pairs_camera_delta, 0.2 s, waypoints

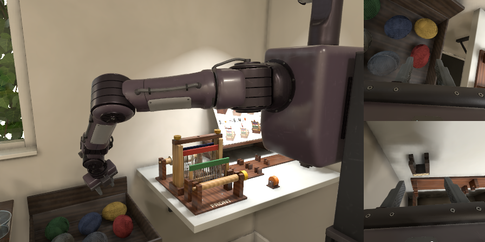R 669 182 1397, -37 64 67, -81 13 -57, 75. L -295 257 1024, -3 66 75, 72 -50 47, 42. Base. Camera 537, 0 -98 -21

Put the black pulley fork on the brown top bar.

R: position x=-4 y=+8 z=+2 | L: position x=+0 y=+0 z=+0 | base forward=+0 left=+0 turn_left=+0.0
